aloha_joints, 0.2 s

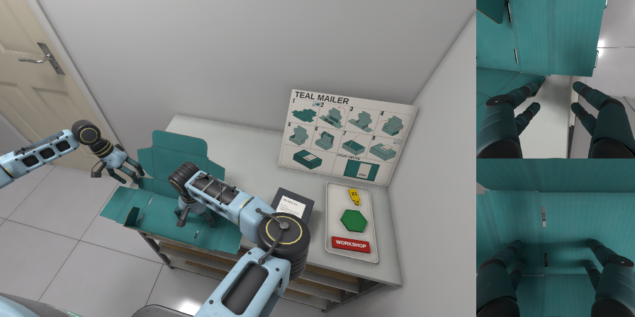R joints 76 31 -97 95 76 -77 -22, 453 -88 816, 0 0 -100, 1 100 0, 97, tips 18 -56 132, 19 56 132, -19 54 132, -19 -57 131. L joints 57 43 -65 79 84 -78 -62, 530 192 834, -1 -34 -94, 2 94 -34, 49, tips 19 33 131, 19 -33 131, -19 -32 131, -19 33 131. Torso joints 686. Base. Camera 148 -316 1548, 61 17 -78, 25 -97 -1
[1.000, 0.747, -1.127, 1.382, 1.473, -1.360, -1.084, 0.44, 0.019, 0.033, 0.131, 0.019, -0.033, 0.131, -0.019, -0.032, 0.131, -0.019, 0.033, 0.131, 1.321, 0.534, -1.689, 1.666, 1.326, -1.345, -0.385, 0.86, 0.018, -0.056, 0.132, 0.019, 0.056, 0.132, -0.019, 0.054, 0.132, -0.019, -0.057, 0.131, 0.686, 0.000, 0.000, 0.000]

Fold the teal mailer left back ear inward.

[0.950, 0.819, -1.127, 1.545, 1.456, -1.333, -0.995, 0.44, 0.019, 0.033, 0.131, 0.019, -0.033, 0.131, -0.019, -0.033, 0.131, -0.019, 0.033, 0.131, 1.310, 0.525, -1.697, 1.650, 1.320, -1.337, -0.391, 0.88, 0.018, -0.058, 0.131, 0.019, 0.057, 0.132, -0.019, 0.057, 0.132, -0.019, -0.056, 0.131, 0.686, 0.000, 0.000, 0.000]
